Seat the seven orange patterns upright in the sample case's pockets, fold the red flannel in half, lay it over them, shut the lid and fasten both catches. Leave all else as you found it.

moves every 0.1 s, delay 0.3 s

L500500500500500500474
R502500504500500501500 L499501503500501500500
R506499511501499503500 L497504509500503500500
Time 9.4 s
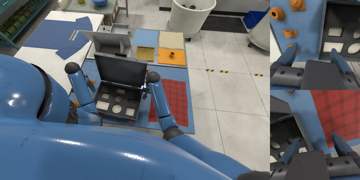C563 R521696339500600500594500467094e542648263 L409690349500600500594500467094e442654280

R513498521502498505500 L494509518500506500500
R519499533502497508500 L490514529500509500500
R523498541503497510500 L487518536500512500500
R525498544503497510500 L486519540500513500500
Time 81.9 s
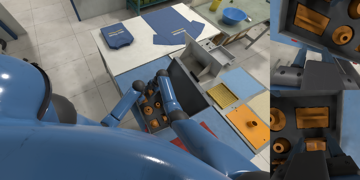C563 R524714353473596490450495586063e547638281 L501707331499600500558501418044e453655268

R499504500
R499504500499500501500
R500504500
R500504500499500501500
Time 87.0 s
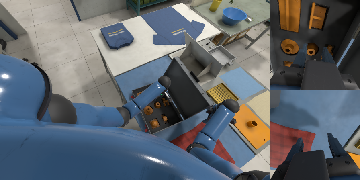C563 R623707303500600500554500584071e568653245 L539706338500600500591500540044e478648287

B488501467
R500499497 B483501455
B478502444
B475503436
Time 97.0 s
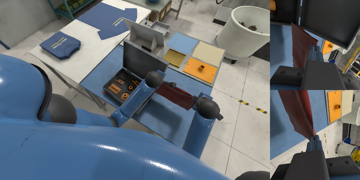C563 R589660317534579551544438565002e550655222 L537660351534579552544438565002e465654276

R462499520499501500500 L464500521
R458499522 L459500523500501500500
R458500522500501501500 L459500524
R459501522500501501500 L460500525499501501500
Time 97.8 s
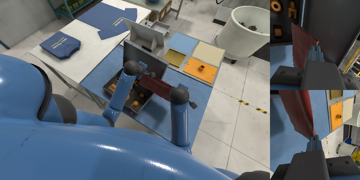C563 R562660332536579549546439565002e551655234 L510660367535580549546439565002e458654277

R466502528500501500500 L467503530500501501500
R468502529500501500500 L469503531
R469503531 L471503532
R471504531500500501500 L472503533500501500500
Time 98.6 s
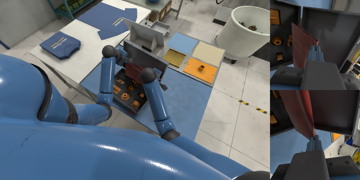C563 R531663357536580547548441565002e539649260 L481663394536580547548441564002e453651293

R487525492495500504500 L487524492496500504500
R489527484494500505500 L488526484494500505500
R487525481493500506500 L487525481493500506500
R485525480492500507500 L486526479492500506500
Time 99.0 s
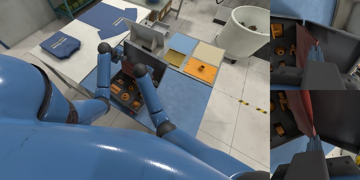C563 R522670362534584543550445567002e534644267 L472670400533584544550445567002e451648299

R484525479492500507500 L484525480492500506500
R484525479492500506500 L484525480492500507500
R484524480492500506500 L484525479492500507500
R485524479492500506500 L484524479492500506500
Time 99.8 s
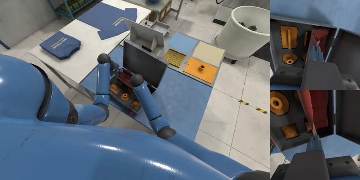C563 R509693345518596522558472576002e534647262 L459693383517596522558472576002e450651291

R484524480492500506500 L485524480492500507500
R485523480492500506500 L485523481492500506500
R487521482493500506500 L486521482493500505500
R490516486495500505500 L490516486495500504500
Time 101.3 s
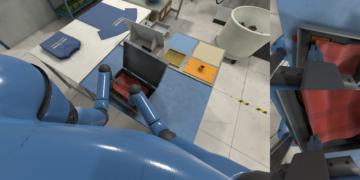C563 R496713328501600500561499580002e535648259 L446713366500600500560499580002e449653286

hold
hold
L500498500
R500495499 L500494500
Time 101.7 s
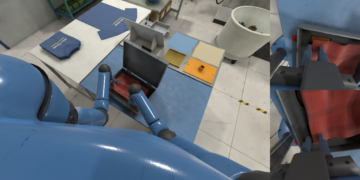C563 R496713328501600499561500580024e534648259 L446713366500600500560499580025e449653286

R500488500 L500488500
R500482500 L500482499
R500479500 L500479499
R500483500 L500484500
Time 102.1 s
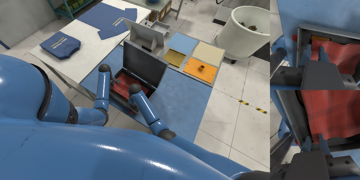C563 R496712328501600499561500580024e535648259 L446712366500600500560499580024e449653286

R500489500 L500490500
L500495500
R500499500
hold
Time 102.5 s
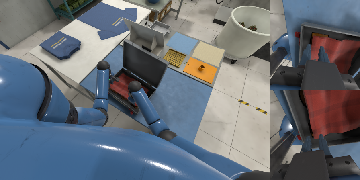C563 R496704328501600499561500580024e535648259 L446704366500600501560499580024e449653286

hold
B499502500
B497506500
B495513500
B493521500
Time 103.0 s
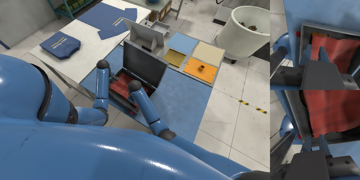C563 R496703328501600499561500580024e535648259 L446703366500600500560500580024e449653286

B490527500
B488532499
B486536499
B485539500
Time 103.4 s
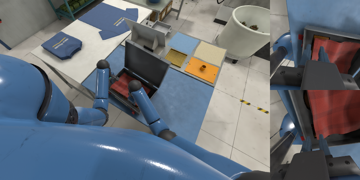C563 R495703328501600499561500580024e533648259 L445703366500600500560500580024e448653287

B484541500
B484542499
B484541499
B485539500
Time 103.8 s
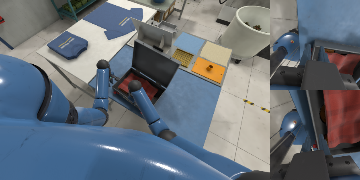C563 R496703328501600499561500580024e535648259 L446703366500600500560500580024e449653286

B486537500
B488533499
B489529499
B491523500
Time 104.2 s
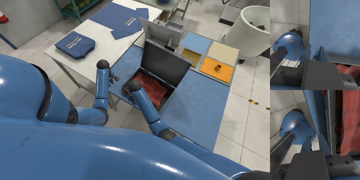C563 R496703328501600499561500580024e535648259 L446703366500600500560499580024e450653286

B494516500
B497509500
hold
hold
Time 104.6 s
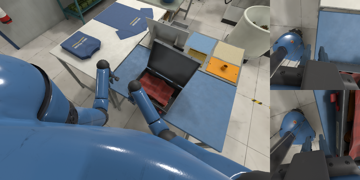C563 R497703328501600499561500580024e535648259 L447703366501600500560499580024e450653286

hold
hold
hold
hold
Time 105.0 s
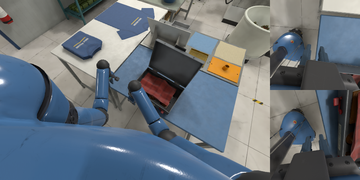C563 R496703328501600499561500580024e535648259 L446703366500600500560499580024e449653286

hold
hold
hold
R504500498500502502500 L507495502
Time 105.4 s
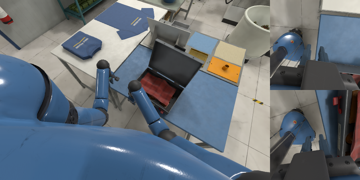C563 R496703328501600499561500580024e535648259 L446703366500600500560499580024e449653287

R508500496500506504500 L514489504501500499500
R514500493501510507500 L527483508502500498500
R519501491501513510500 L538479511502500497500
R522501490501515511500 L544476514502500497500
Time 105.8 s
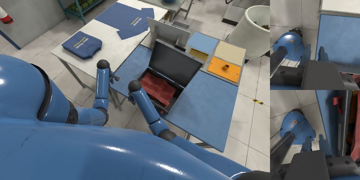C563 R497703328500600499562501579024e535649259 L447703366500600500560500580024e449652287

R522501490501515511500 L547476515503500497500
R522501490500515511500 L547476514503500497500
R522500490500515511500 L546476514503500497500
R521500490501515511500 L545476514503501496500
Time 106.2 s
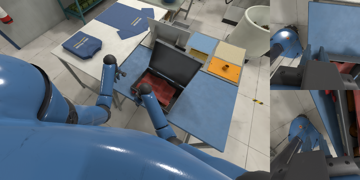C563 R506703324484599502576511564024e545653247 L465692372504600504560494580024e454650293

R522500491501515511500 L545477514503501496500
R522500491501515511500 L546477514503500497500
R522500490501515511500 L546476514502500497500
R523500490500515511500 L546476515502500496500
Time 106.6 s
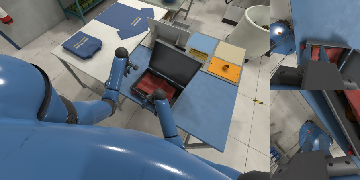C563 R514703320470595507585523547024e550655238 L483683378508599508560488579024e459648299

R523500491500516511500 L546476515503500496500
R522500492501516511500 L545476514503500497500
R522500491501515511500 L546476514503500497500
R523500491501515511500 L546476514503500496500
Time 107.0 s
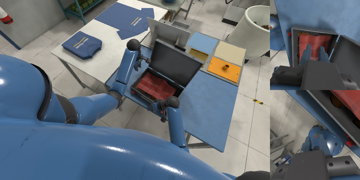C563 R524703316457589517588538527024e552656227 L504673385513598512560483578024e468642308

R524500492501515511500 L546476514503500496500
R524500492500515511500 L546476515503500497500
R523499491500515511500 L546476515503500497500
R523500491501515510500 L545476514503500497500
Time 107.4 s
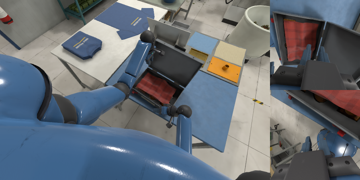C563 R535703312447580529584554506024e550655217 L524662391518597516559476577024e478633316

R524501492501515510500 L545476514503500496500
R523507492501515510500 L545476514503501496500
R521514493500514510500 L544476514503501497500
R515524495500510507500 L538479512503500497500
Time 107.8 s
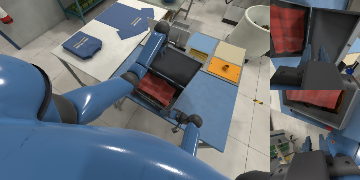C563 R545703309443570543573567488024e544654212 L545652398522595520557471576024e490620323

R509530497500505504500 L531483509503500497500
R504525498500502502500 L521489507
R501515499500501500500 L512493504501500499500
R500507500 L505497502
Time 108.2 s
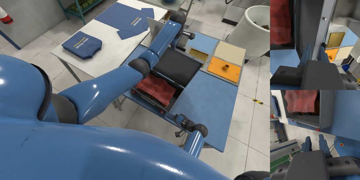C563 R554709306443561555559577475024e540654213 L564642404526593524556465575024e501603329

hold
L499499500
hold
R499500500500500500476 L500501501
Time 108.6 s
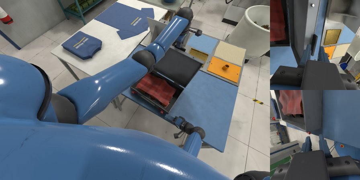C563 R555717305443560556557578474024e541654215 L571639406528593525556463574024e504595330

R498500500 L500507503
R497500500 L500513505
R496500501 L498515503500500499500
R496500501500500499500 L496512499501500498500
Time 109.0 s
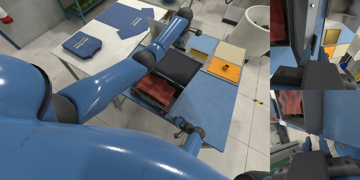C563 R555717306443560556557578474024e541654215 L571639407528593526556463574024e504595330

L492505491502501497500
L488498484503501495500
R500499500 L485498480503501495500
L482499477502501495500
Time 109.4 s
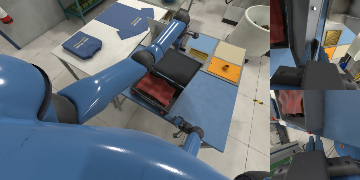C563 R554718306444561556558577474000e541654214 L570644408529592526555461574024e503597330

L478500472503502494500
L475502467504502493500
L471505462504502492500
L469508459505503491500
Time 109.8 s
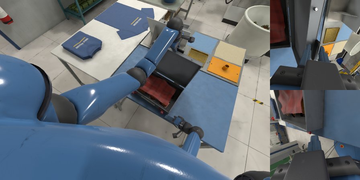C563 R554717306444561556558577474000e541654214 L564643400537588531553453571025e496617322

L469512458505503490500
L469516459505503490500
L470520461506504491500
L471524462507504491500
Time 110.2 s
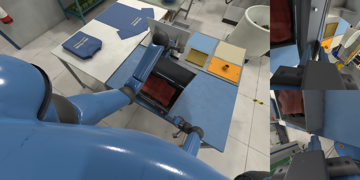C563 R554717306444561556558577474000e541654214 L552644384549579536549441564025e482637307

L473528463506504490500
L474532465506504490500
L476535468505504492500
L478537470504504493500
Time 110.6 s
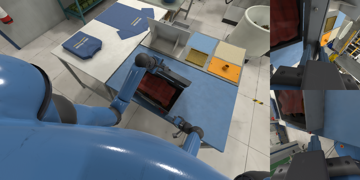C563 R554717306444561556558577474000e541654214 L539652366562567540542428555025e464652285

L480541473503504494500
L481544476502505495500
L484546479502505494500
L487547482502504494500
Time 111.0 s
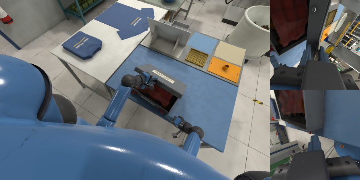C563 R554717306444561556558577474000e541654214 L528667352573555541535419547024e449656260

L489543486502504495500
L492536490503504496500
L495526493502504497500
L497516495501503498500
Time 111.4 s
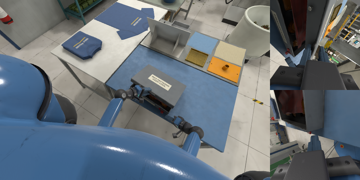C563 R554717306444561556558577474000e541654214 L521687342580547537530414542025e443654247

L498509498
L500506499
L501505500
L500504500
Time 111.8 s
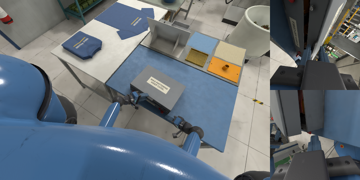C563 R554717306444561556558577474000e541654214 L518700339584541534528412538025e444654246

L500504500
L500504500
L500505500
L500507500
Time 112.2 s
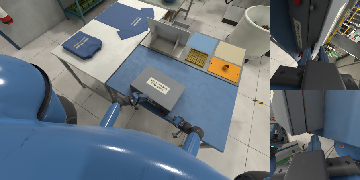C563 R554717306444561556558577474000e541654214 L518702338584541534528412537025e444654246

L500508500
L500507500
L500508500
hold
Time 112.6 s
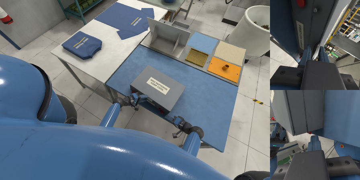C563 R554717306444561556558577474000e541654214 L518705338584541534528412537025e445654247

hold
hold
hold
R500500502
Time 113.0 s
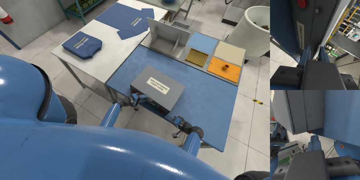C563 R554717306444561556558577474000e541654215 L518705339585539535527411536026e445654248

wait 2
R498508506
R496515510499500501500
R495514511
R494510510
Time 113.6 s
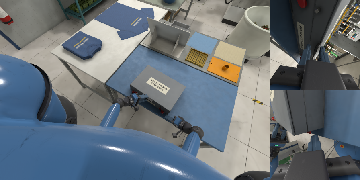C563 R554718307444561556558577474000e542654215 L518705339585539535527410536026e445654248

R492505509
R491501508
R494497506
R498494503
